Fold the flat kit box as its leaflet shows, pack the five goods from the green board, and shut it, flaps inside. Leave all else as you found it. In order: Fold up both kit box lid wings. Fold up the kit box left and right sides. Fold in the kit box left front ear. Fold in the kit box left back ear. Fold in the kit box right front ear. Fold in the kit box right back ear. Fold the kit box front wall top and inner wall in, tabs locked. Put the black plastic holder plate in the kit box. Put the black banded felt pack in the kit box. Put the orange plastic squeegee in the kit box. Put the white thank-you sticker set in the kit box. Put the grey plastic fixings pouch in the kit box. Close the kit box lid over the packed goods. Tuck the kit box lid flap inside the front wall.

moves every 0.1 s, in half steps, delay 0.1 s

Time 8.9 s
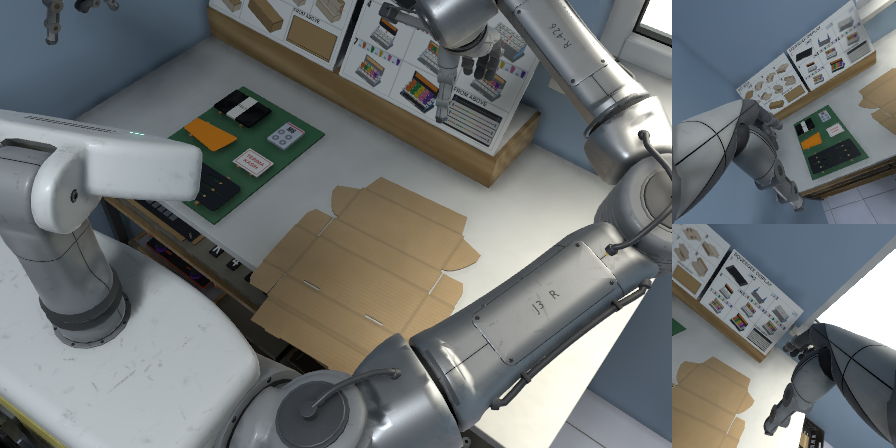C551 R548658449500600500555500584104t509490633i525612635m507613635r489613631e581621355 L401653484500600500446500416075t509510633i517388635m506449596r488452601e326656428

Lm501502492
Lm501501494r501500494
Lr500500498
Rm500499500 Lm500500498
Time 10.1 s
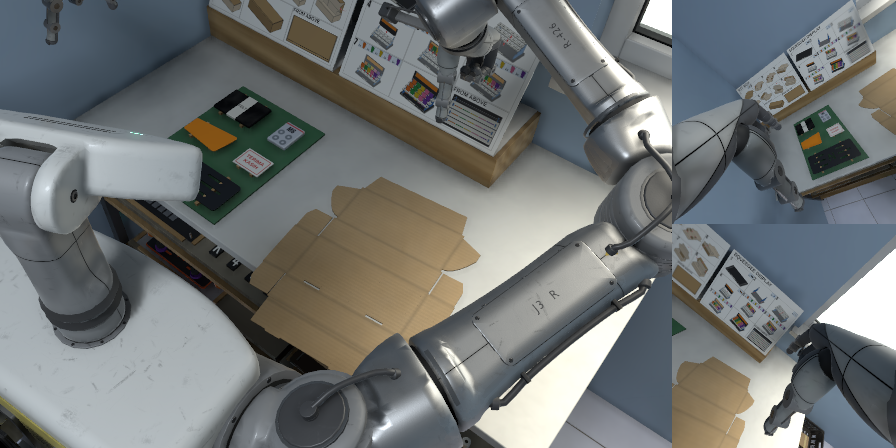C551 R548658449500600500555500584073t509490633i517612634m506547585r489543573e581621355 L401653484500600500446500416074t509510633i516388634m507453580r489457572e326656428

hold
R496500497500500502500
R486504498503500509500
R472510499505500519500
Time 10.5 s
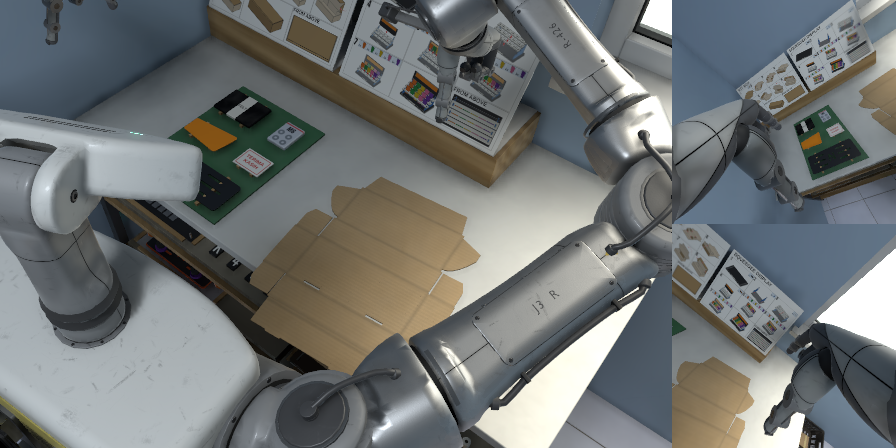C551 R547658449499600500555501584073t509490633i517612634m507547580r489543572e581622355 L401653484500600500446500416074t509510633i516388634m507453580r489457572e326656428

R453516500507498532500e506524501
R435520503506500546500e508532499
R418514502508502560500e511542498
R405508500507506574500e513554496
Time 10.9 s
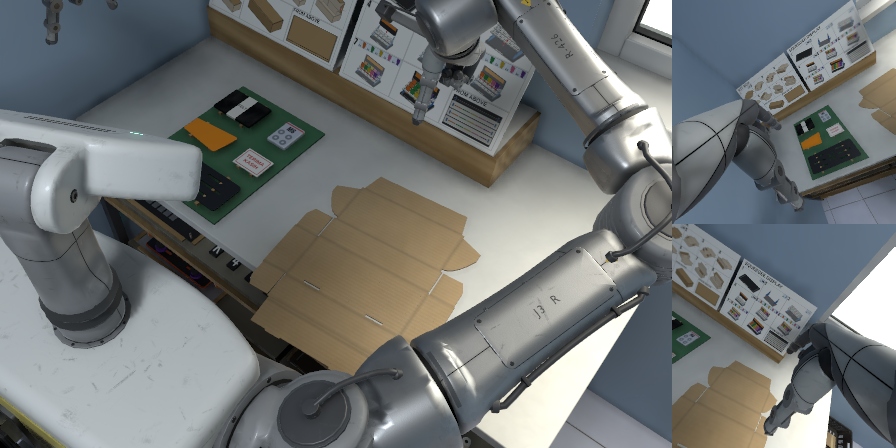C551 R535661450474597504553511584073t509490633i516612634m507547580r489543572e583627355 L401653484500600500446500416074t509510633i516388634m507453580r489457572e326656428

R397492498507510587500e513564496
R395472496503516602500e516574489
R405446496498522615500e515582486
R427422498492528629500e513592484
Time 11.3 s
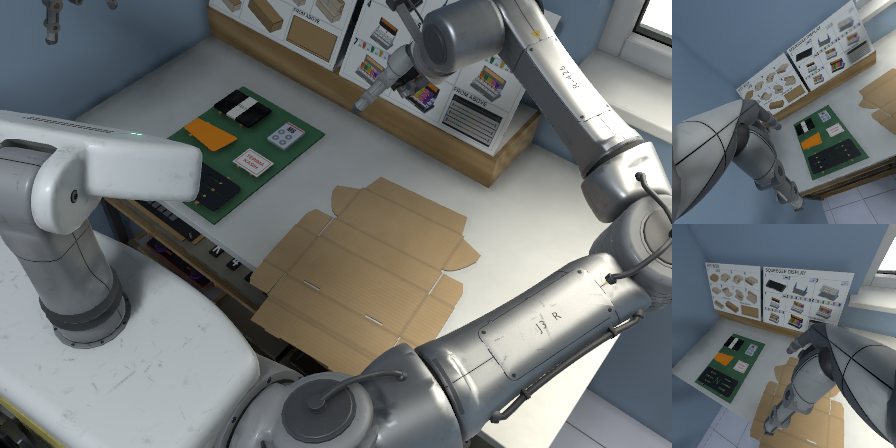C551 R512657451423563512545540580073t509490633i516612634m507547580r489543572e586640353 L401653484500600500446500416074t509510633i516388634m507453580r489457572e326656428

R463400504484532639500e512596478
R508388510474538650500e509602471
R564392519463542658500e506608465
R621410529455544665500e501610460
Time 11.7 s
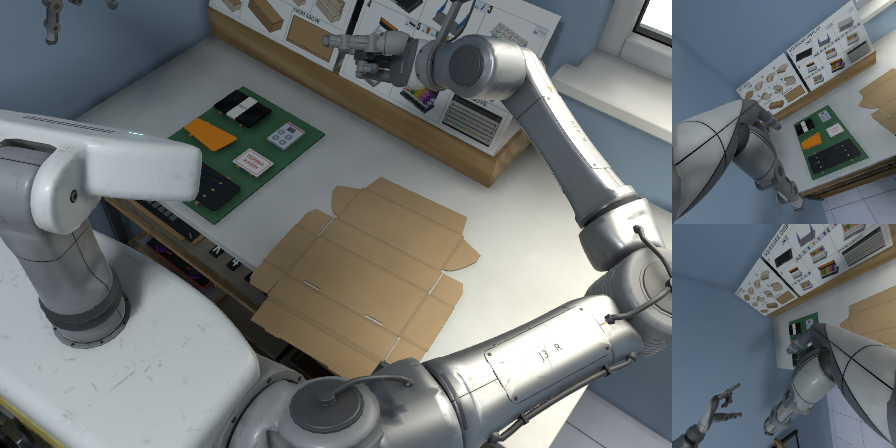C551 R506633454408477532504576565073t509490633i516612634m507547580r489543572e588658347 L401653484500600500446500416074t509510633i516388634m507453580r489457572e326656428

R663444530448540670500e498608455
R668472517440528668500
R642490500435510665500
R608506488433494663500
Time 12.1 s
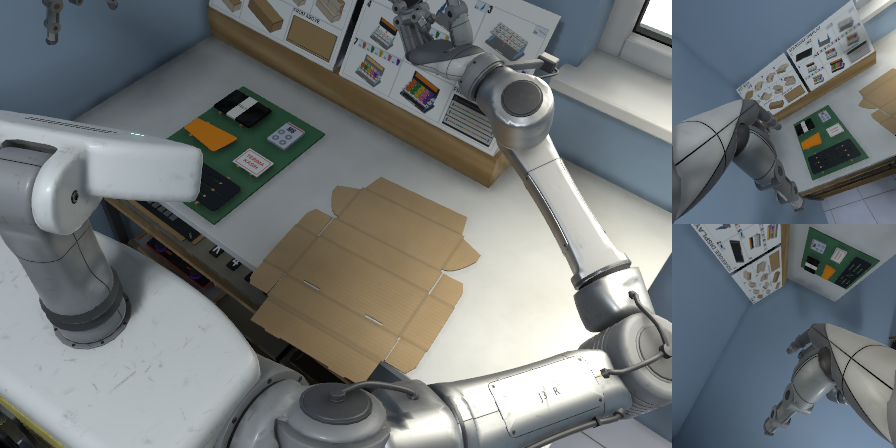C551 R540620461484430570430558542073t509490633i516612634m507547580r489543572e589674337 L402653484500600500446500416074t509510633i516388634m507453580r489457572e326656428

R582530486434486661500
R562554484430484656500
R544574481429482652500e498532465
R532594479431488640500e496536467
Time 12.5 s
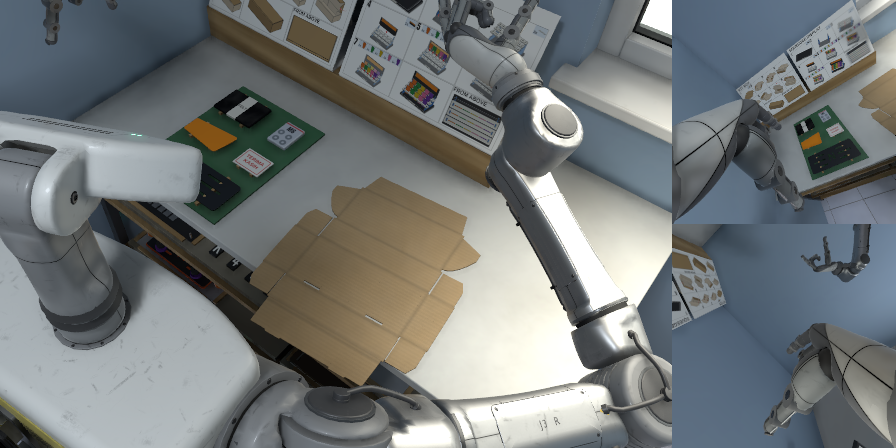C551 R558630460529486594407473525073t509490633i516612634m507547580r489543572e589680329 L401653484500600500446500416074t509510633i516388634m507453580r489457572e326656428

R534616479431500618500e493538470
R542636479429510591500e491538472
R539652472428512567500e488538474
R533664459427512544500e488538476
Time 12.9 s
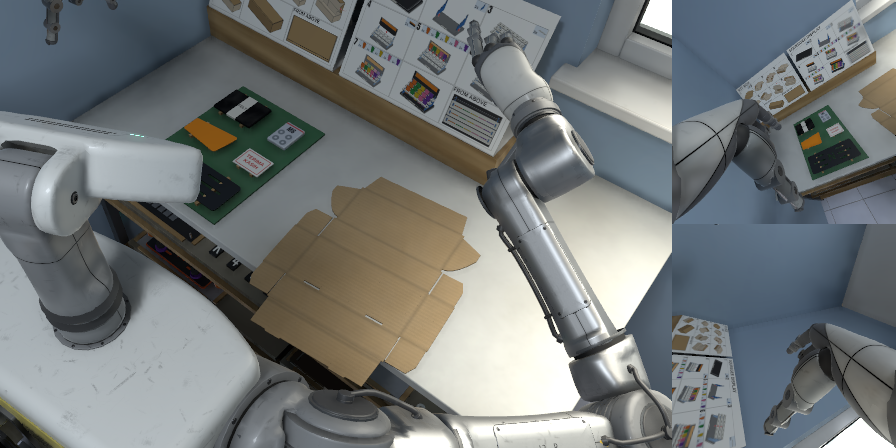C551 R565658456516551585449431551073t509490633i516612634m507547580r489543572e588688323 L401653484500600500446500416074t509510633i516388634m507453580r489457572e326656428

R528662446431506525500e488536478
R517650436434498515500e487532480
R502630429441490510500e489526484
R491610425448484509500e490522486
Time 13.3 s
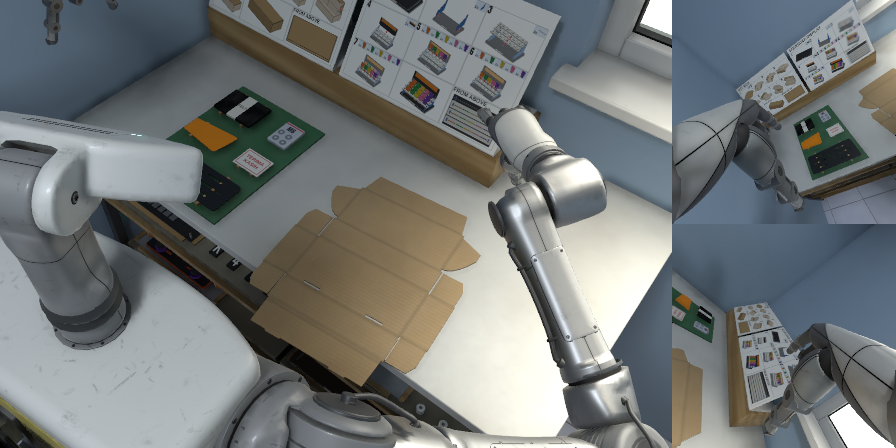C551 R569692443504586551461455580073t509490633i516612634m507547580r489543572e585695317 L401653484500600500446500416074t509510633i516388634m507453580r489457572e326656428

R484588428456482509500e492520488
R483568434464482508500e492516490
R484550442471484505500e493512495
R486536453479486504500e494508497
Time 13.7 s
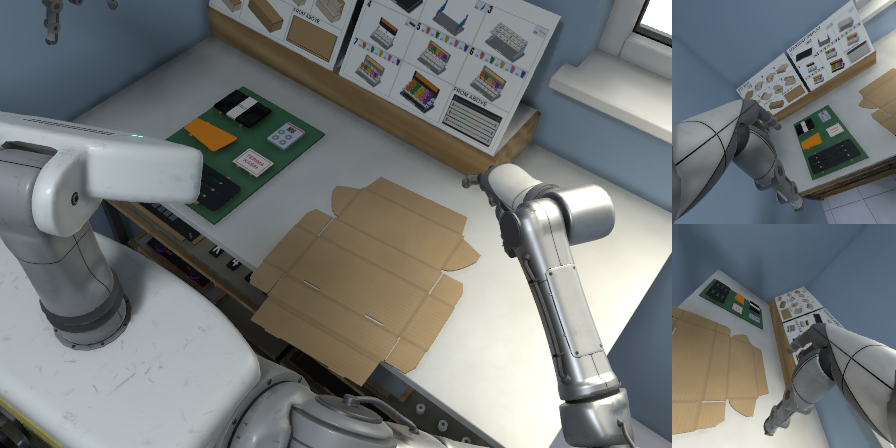C551 R565711428494597524453476585073t509490633i516612634m507547580r489543572e583700314 L401653484500600500446500416074t509510633i516388634m507453580r489457572e326656428

R489522468485488504500e498504500
R495510483e499500504
R499502494
R501500496498500500500
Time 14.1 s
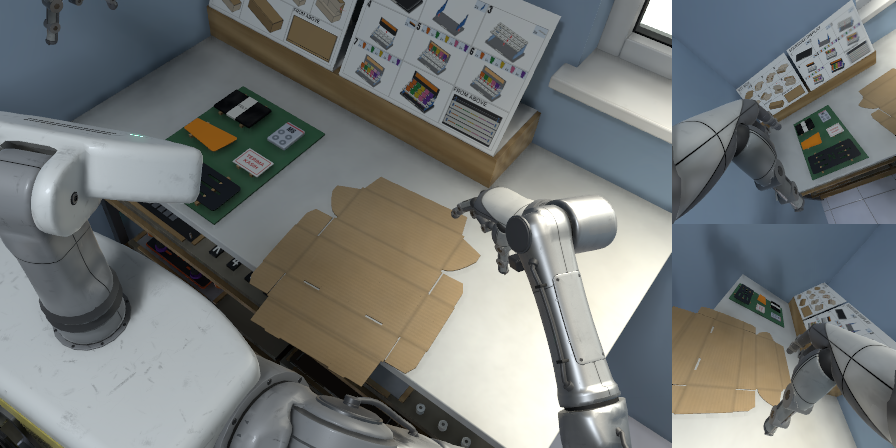C551 R563715422491598515447482583073t509490633i516612634m507547580r489543572e582700313 L401653484500600500446500416074t509510633i516388634m507453580r489457572e326656428

hold
hold
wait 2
R500496498
R501496496
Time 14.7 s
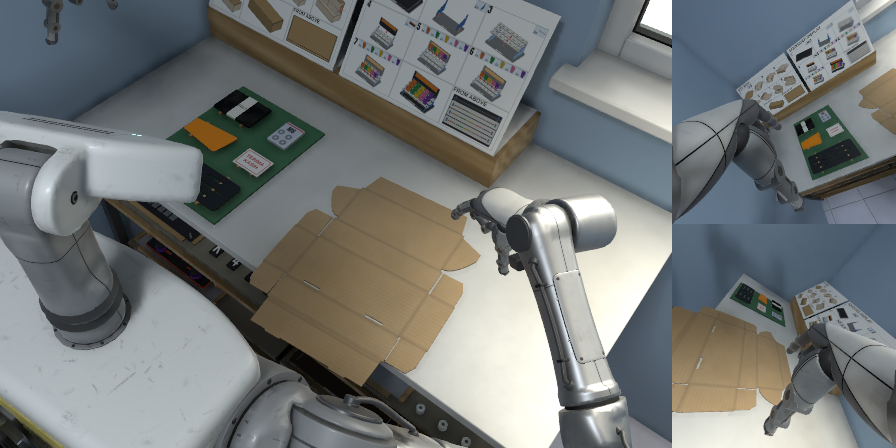C551 R563715422491599514447483583073t509490633i516612634m507547580r489543572e583700314 L401653484500600500446500416074t509510633i516388634m507453580r489457572e326656428

hold
hold
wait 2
R503510507502498502500t500502501i500498501 L532528502501512496500t500498501i500502501
R507520517504494503500t501504501i500495502 L566560505501526494500t501496501i500505502
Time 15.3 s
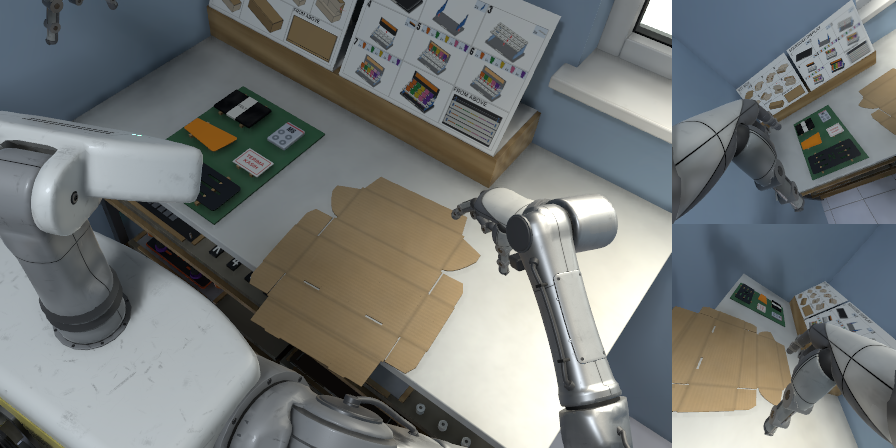C551 R563716423491598515447482583073t509490633i516612634m507547580r489543572e583700314 L403654484500600500443501418073t509510633i516388634m507453580r489457572e326657429

R510526524504494503500i500493502 L586578509501532492500t500496501i500507502
R512526524502494502500t500510502i500487502m500500498r500500498 L586578509503534492500t500489502i500513502m500500498r500500498
R510526522502494502500t500499500i500498500m499500500r500500499 L584576506504534490500t500501500i500501500m500500501r500500499
R508524522504494501500t500501499i500500499r500500501 L584576504504532490500t500499499i500500499m500500501
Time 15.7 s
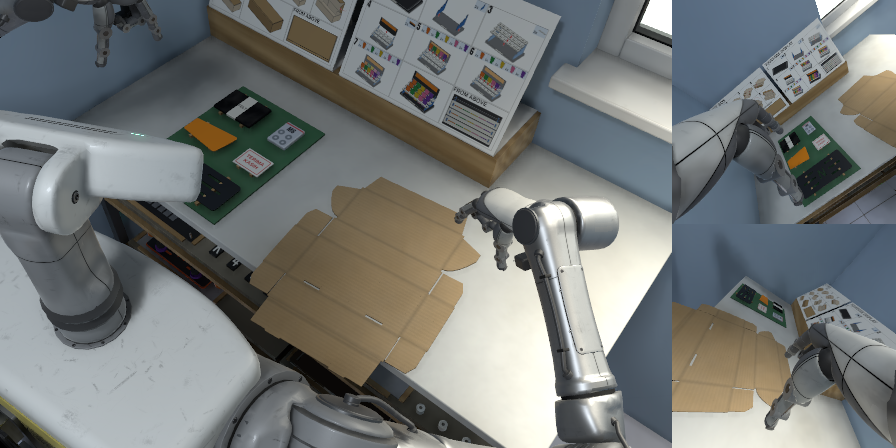C551 R565721428488598515444480580061t510497635i517601637m507547579r489543570e581701318 L421670487505600501426504433060t510502635i516399637m507453579r489457570e331664433

R508524522504494501500t501502499m500500501r500500501 L584576506504532490500t501498499i500499499m500500501r500500501e547568531
R510524522504494503500t499504501i500492501m500500499r500500499 L586576509502534490500t499496501i500507501m500500499r499500500
R510526524504492503500t500519502i501477501m500500497r500500497 L588578509502534490500t500481502i501522501m500500497r500500497
R510526522504494501500t500501499i500499499m500500501r500500501 L586578509504532490500t500500499i500500499m499500500r500500501
